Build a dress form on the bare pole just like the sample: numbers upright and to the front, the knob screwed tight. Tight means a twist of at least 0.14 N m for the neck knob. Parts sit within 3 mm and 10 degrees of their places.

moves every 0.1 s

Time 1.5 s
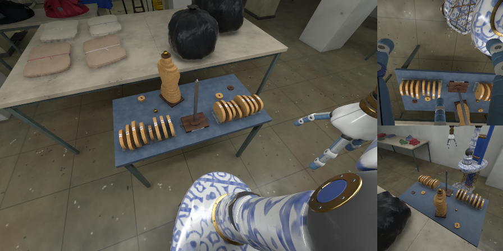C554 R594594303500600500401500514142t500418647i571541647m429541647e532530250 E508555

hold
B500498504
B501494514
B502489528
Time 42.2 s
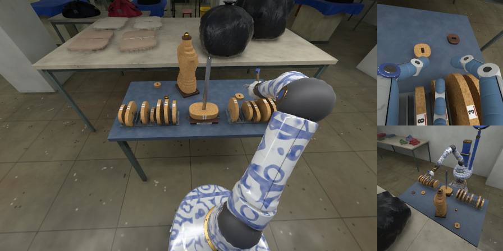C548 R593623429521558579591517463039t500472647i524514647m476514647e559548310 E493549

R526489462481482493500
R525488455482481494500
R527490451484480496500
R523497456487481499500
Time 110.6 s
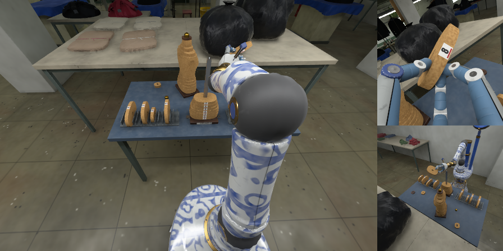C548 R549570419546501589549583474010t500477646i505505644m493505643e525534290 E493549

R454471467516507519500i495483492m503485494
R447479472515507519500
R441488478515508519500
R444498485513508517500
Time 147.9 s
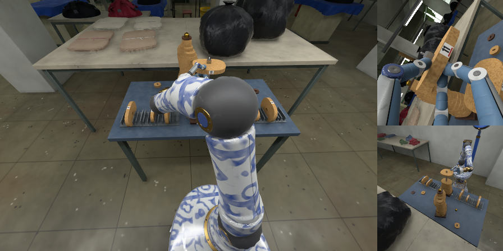C548 R513582398566493575504600506014t500476647i507508643m493508644e511539297 E493549

R500548501t500498500i502501500m498501500
R500545500t500495499i507503500m493503500e482515519
R500532500t500493499i512505502m486505502
R500519500t500496500i512504503m486504503
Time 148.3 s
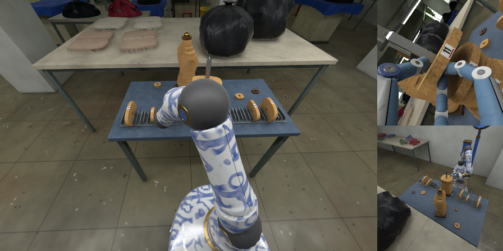C548 R513600398566493575504600506026t500472646i513511644m487511644e504545305 E493549

R501508500t500500501i509503502
Rt500502500i506501501m494501501
Rt500502500m496503501
Rm496504501
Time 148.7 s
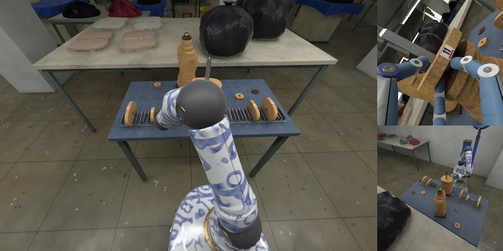C548 R513602398566493575504600506037t500472647i523514646m478511646e503545306 E493549

R499500499m496504501
R498500495m496505501
R496501490
R493500482m498504501
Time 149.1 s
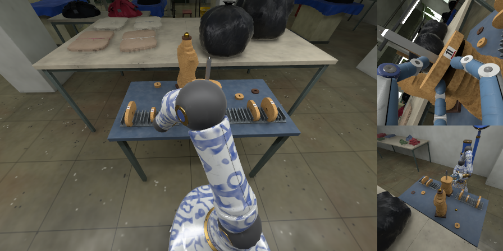C548 R512603394566493575504600505041t500472647i523514646m474516647e503545305 E493549

R490499477499499500500
R486500480498495499500m501498500
R481503489496490498500
R474506504493483496500m502497500
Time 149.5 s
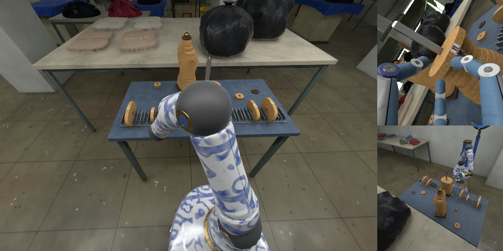C548 R505603388556496583506600501040t500472647i523514646m475515647e504542300 E493549

R470509517491477494500
R467512523489474493500m501499500
R465513524489474493500
R464513525489473492500
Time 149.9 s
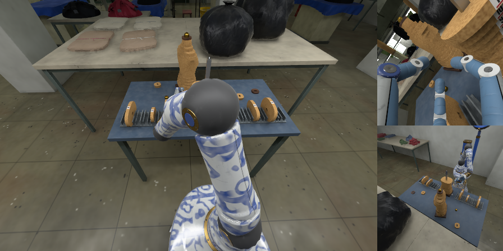C548 R489609399523506597518598490039t500472647i524514646m476514647e507541299 E493549

R463513525489473491500
R462513524488473491500
R461514523488474491500
R463515522489474490500
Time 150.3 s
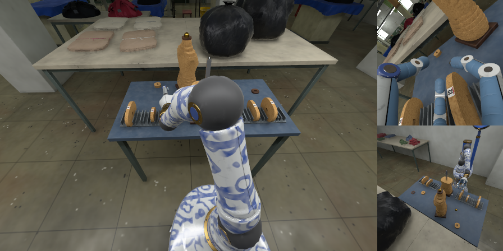C548 R470616409487522597536592484039t500472647i524514646m476514647e509541302 E493549

R464517521489474488500
R468518519488476486500
R472519517488477485500
R477516514489478484500
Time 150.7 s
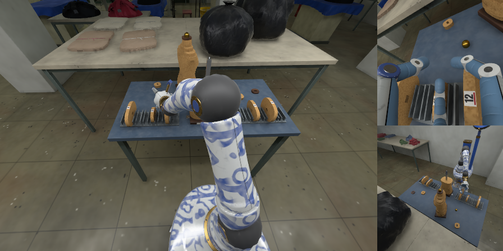C548 R456625416463543582560579485039t500472647i524514646m476514647e511545310 E493549

R483512510489480482500
R491504500490482479500
R498495490492485477500
R507487479494488475500
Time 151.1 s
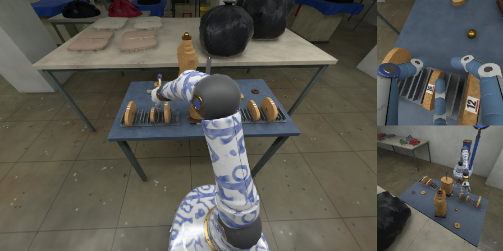C548 R452627414462566565584554494039t500472647i524514646m476514647e512546312 E493549

R516484472495490473500
R523484469497493472500e495485470
R527488469498496472500e495487471
R526497474499498475500
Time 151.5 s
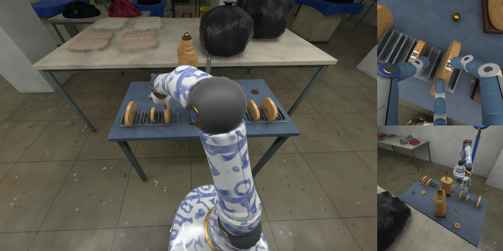C548 R463622401485579559599516503039t500472647i524514646m476514647e509540299 E493549

R521505481499499479500
R512509490499500487500
R505508497500500494500
R502506500
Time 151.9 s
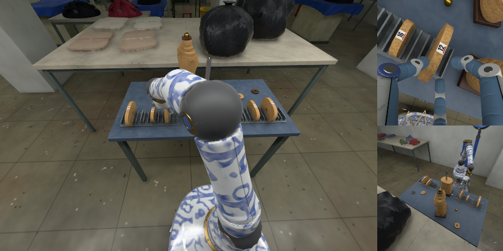C548 R468625397498581559600500504039t500472647i524514646m476514647e507540296 E493549

hold
hold
hold
R500505501
R500511503
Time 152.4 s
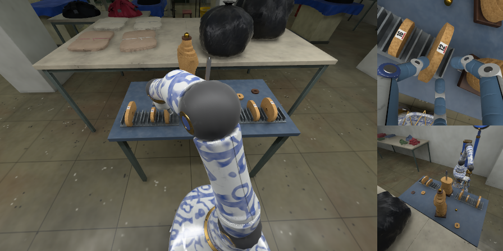C548 R468626397498581559600500504039t500472647i524514646m476514647e506540296 E493549

R499515504
R500516504
R500515504
R500511503
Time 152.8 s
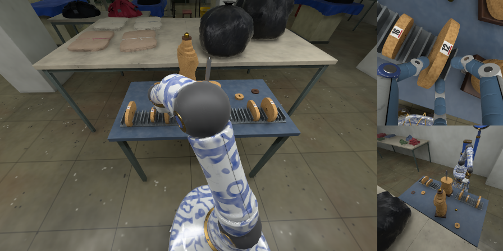C548 R468633399498581559600499504039t500472647i524514646m476514647e503542299 E493549

R500506501
hold
hold
Rt500503500i498499501m504498500
Rt500505500i497498501m506497500
